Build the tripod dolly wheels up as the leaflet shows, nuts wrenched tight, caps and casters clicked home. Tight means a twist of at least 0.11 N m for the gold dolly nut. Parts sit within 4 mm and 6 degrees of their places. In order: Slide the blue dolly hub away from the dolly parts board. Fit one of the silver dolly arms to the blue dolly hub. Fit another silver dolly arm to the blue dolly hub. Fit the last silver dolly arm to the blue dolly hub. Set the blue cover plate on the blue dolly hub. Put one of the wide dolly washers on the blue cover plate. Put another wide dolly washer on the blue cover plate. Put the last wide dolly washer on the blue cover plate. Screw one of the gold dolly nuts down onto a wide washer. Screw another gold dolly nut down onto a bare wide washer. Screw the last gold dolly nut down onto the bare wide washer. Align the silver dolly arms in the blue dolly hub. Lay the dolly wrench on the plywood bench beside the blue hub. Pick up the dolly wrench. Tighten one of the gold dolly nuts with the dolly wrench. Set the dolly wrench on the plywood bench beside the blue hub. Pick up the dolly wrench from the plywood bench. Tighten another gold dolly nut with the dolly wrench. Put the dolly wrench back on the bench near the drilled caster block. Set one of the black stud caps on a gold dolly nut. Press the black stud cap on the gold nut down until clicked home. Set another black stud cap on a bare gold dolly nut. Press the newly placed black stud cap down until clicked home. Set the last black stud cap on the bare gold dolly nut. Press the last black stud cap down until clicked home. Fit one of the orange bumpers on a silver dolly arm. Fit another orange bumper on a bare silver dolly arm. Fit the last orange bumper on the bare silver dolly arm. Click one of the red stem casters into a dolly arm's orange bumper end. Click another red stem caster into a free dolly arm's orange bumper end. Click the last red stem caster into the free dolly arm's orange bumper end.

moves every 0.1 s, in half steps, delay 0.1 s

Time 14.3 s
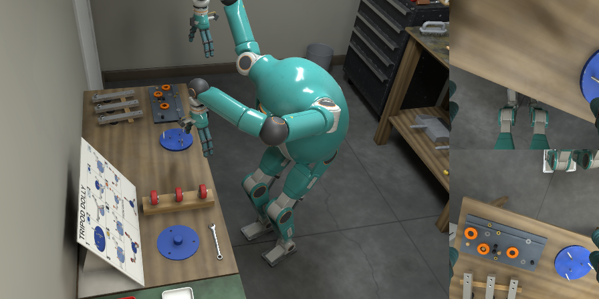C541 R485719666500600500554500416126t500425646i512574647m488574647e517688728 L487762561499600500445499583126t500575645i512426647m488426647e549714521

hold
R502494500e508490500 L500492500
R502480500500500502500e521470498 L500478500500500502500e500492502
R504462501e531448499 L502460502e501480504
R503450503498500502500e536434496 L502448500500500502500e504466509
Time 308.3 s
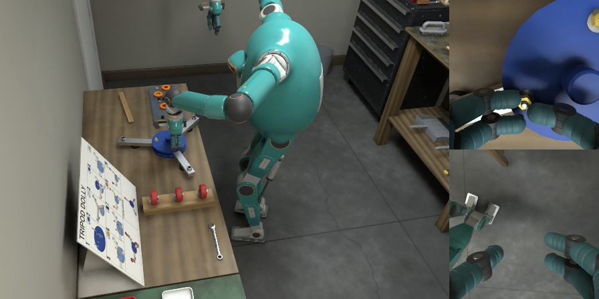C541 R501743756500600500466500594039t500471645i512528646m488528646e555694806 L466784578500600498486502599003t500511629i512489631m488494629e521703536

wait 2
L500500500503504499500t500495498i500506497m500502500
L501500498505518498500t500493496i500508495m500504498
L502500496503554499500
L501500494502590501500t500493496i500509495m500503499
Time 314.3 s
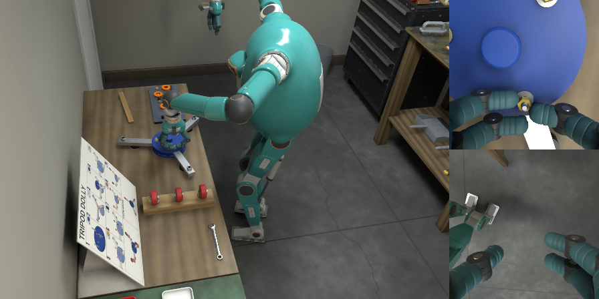C541 R501743756500600500466500594039t500471645i512528646m488528646e555694806 L464785577500600501597500525006t500514630i512486631m488496627e521704535

L505500502498386499500i500501500m500495501
L504500502498386499500t500499500m500494502
L505502502500384500500
L502498505500384500500m500496502
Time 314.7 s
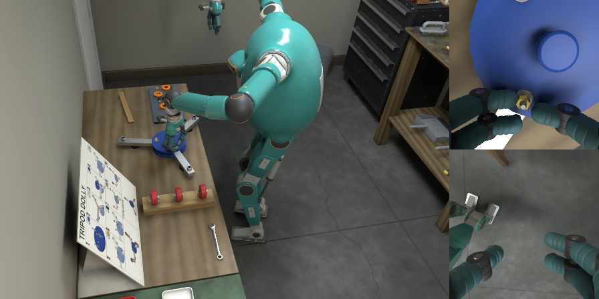C541 R501743756500600500466500594039t500471645i512528646m488528646e555694806 L466785578500600500545500589009t500514630i512487631m488491629e522703535

L502500505498394499500
L501502503498434499500
L500500500500476500500
hold
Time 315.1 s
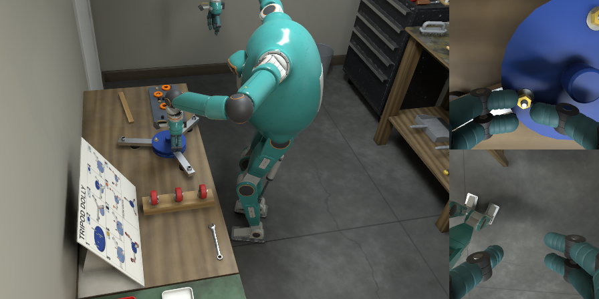C541 R501743756500600500466500594039t500471645i512528646m488528646e555694806 L466785578500600500486500599010t500514630i512487631m488488630e522703535

hold
L500500500500502500500t500495500i500505500m500504501
L498500499
L498500499500504500500t500495500i500506500m500505500
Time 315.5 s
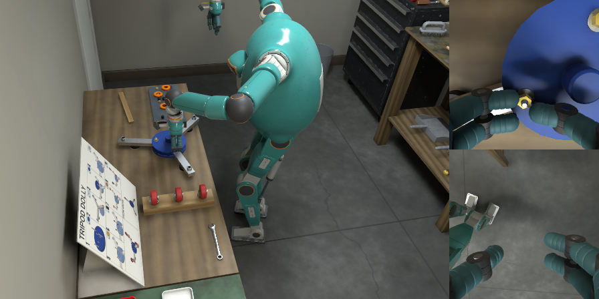C541 R501743756500600500466500594039t500471645i512528646m488528646e555694806 L466785578500600500486500599006t500512630i512488631m488489631e522703535

L499500497500514500500t500501499i500500499m500506499
L500502496500550500500t500498498i500503498m500501499
L498502495500590500500t500495496i500505497m500502498
L498500495500610500500t500492495i500507496m500503497
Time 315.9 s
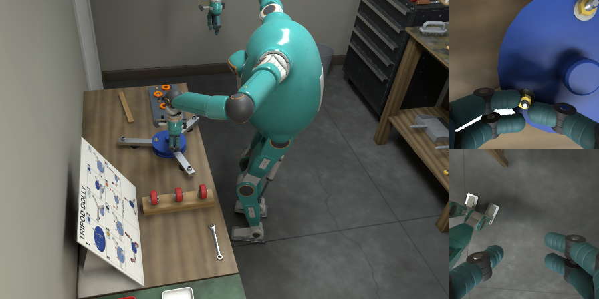C541 R501743756500600500466500594039t500471645i512528646m488528646e555694806 L466785578500600500511500599003t500512630i512489631m488494630e522703535

L496500494500614500500t500492495
L495500496502614501500t500492495i500508496e497494503
L495500498502614501500
L495500498502614501500t500492495m500501500
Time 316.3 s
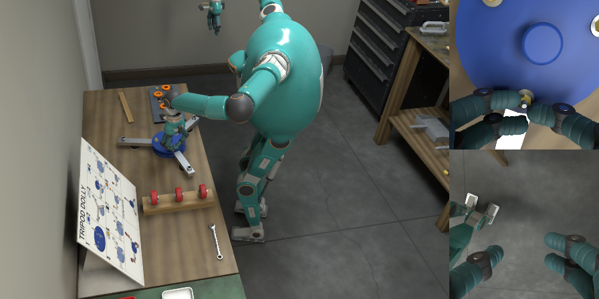C541 R501743756500600500466500594039t500471645i512528646m488528646e555694806 L465785577500600500582500558001t500511630i512489631m488497628e522703535

L494500499500614500500
L493500501500614500500
L493500501502606501500
L495500502502566501500
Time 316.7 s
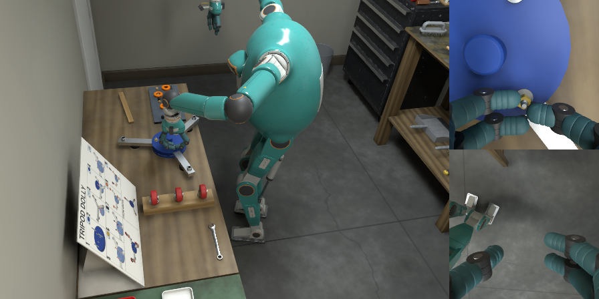C541 R501743756500600500466500594039t500471645i512528646m488528646e555694806 L464785577500600500598500479001t500511630i512489631m488497628e521704536

L497500501500526500500
L499500502
hold
Lt500494496i500507497
L499500502502496501500t500498499i500502499
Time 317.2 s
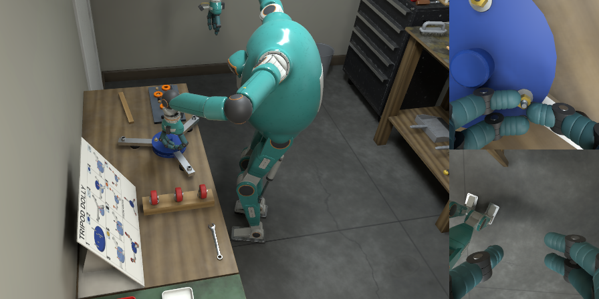C541 R501743756500600500466500594039t500471645i512528646m488528646e555694806 L463785577500600500591500459001t500511630i512489631m488497628e521704536

L499500502502488501500t500501500i500499500m500499500
L501500503500450500500t500502500i500498500m500498500
L504500502498410499500t500504500i500496500m500496500
L506502501498390499500i500497500
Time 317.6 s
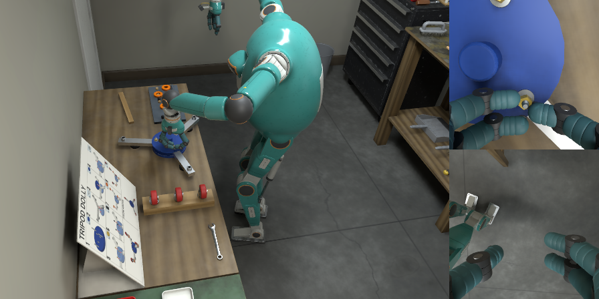C541 R501743756500600500466500594039t500471645i512528646m488528646e555694806 L464784577500600500599500483004t500513630i512488631m488496628e521704535

L507502499498386499500i500499500
L506500501498384499500t500500499m500495501
L505500502498384499500m500495502e500494500
L505500504500384500500i500501499m500495502
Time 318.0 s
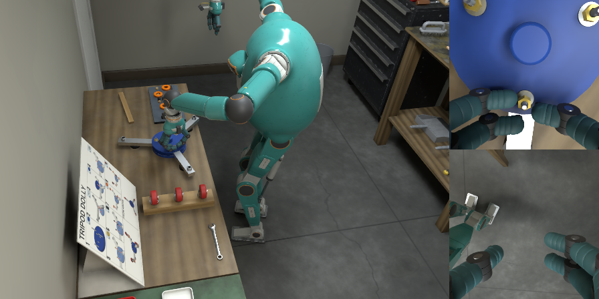C541 R501743756500600500466500594039t500471645i512528646m488528646e555694806 L465785577500600499578500562009t500515630i512486631m488492628e522704535

L503500503500384500500t500499500m500497502
L503498503498386499500
L502500505498394499500m500499501
L500500504500434500500
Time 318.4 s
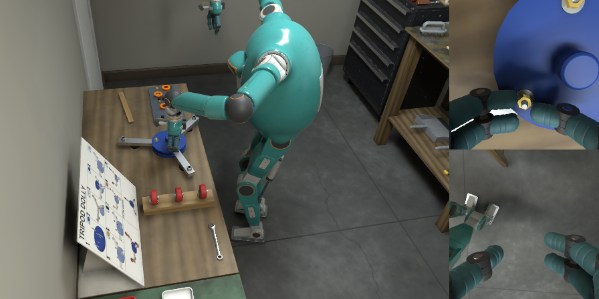C541 R501743756500600500466500594039t500471645i512528646m488528646e555694806 L466785578500600499506501600010t500514630i512487631m488488630e521703535

L499500502500474500500
Lm500499500
hold
Lt500496500i500504500m500504500
L501500498502502501500t500495500i500505500m500505500
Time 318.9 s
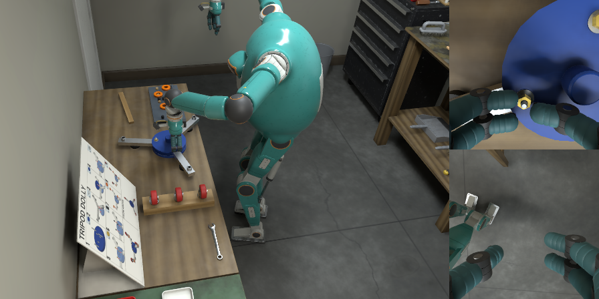C541 R501743756500600500466500594039t500471645i512528646m488528646e555694806 L466785578500600499485501599010t500514630i512487630m488487630e521704535

Lt500495500i500505500
L501500498500504500500t500501500i500499500m500505500
L501502498501512498500t500499499i500502499m500501500
L500502496501550498500t500497497i500504498m500501499
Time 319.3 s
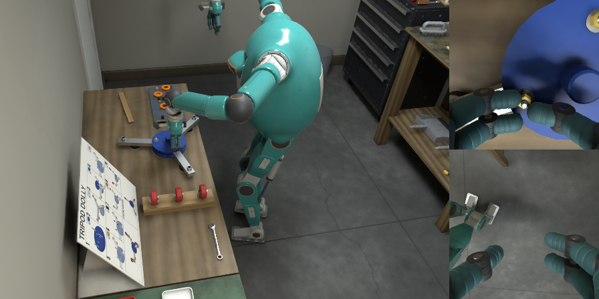C541 R501743756500600500466500594039t500471645i512528646m488528646e555694806 L466784578500600500487500599004t500511631i512489631m488492631e522703535

L500502496500590500500
L498502495502610501500t500496498m500501499
L498500495502614501500t500495497i500504498
L497500497502614501500i500505498m500502499e497494503
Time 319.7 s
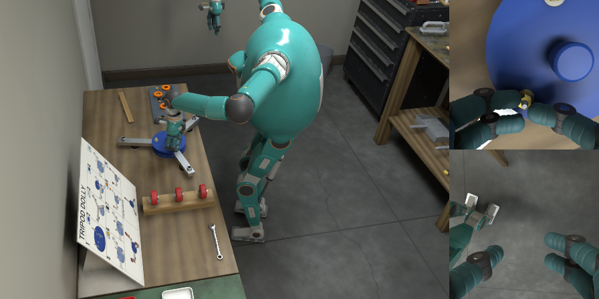C541 R501743756500600500466500594039t500471645i512528646m488528646e555694806 L465785577500600500541500591003t500512630i512489631m488494630e522704535

L495502496501614503500t500494497
L495500498501614503500i500507497m500502499
L495500498500614500500
L494502499500612500500t500493496i500508496m500502499
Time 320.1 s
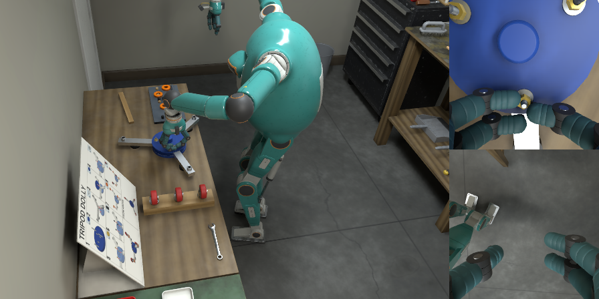C541 R501743756500600500466500594039t500471645i512528646m488528646e555694806 L465785577500600500596500529002t500511630i512489631m488495629e522703535

L495502502502606501500
L495502502500568500500t500492495i500509495m500502499
L497502501500526500500
hold
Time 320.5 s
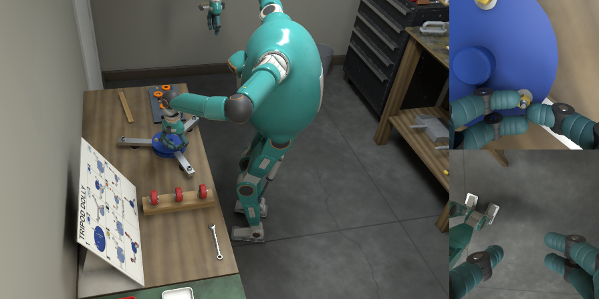C541 R501743756500600500466500594039t500471645i512528646m488528646e555694806 L464785577500600500592500461001t500510630i512489631m488497628e521704536

hold
L499502502500496500500t500494497i500507497
L499502502500486500500t500498499i500503499
L501502503500450500500t500501500i500499500m500499500
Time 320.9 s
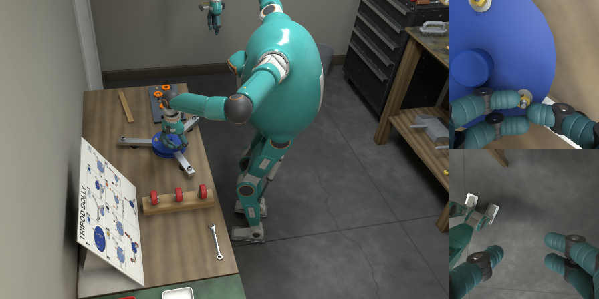C541 R501743756500600500466500594039t500471645i512528646m488528646e555694806 L464785577500600500591500460000t500510630i512489631m488498628e521704536

L504502502500410500500t500502500i500498500m500497500
L504502502500388500500t500504500i500496500m500496500
L506500501500384500500
L506500501498384499500i500499500
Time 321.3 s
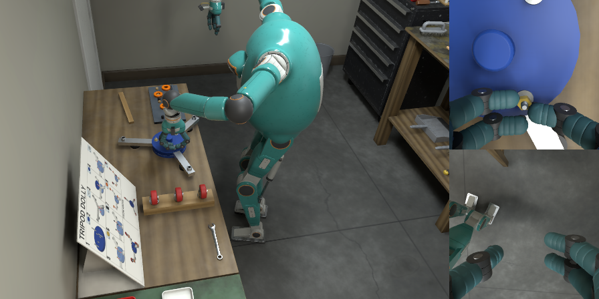C541 R501743756500600500466500594039t500471645i512528646m488528646e555694806 L464785577500600500599500514004t500513630i512487631m488496628e521704535

L505500502498386499500i500501500m500495501e499492502
L503500503498386499500t500499500m500495502
L503498503498384499500m500495502
L504502506500386500500
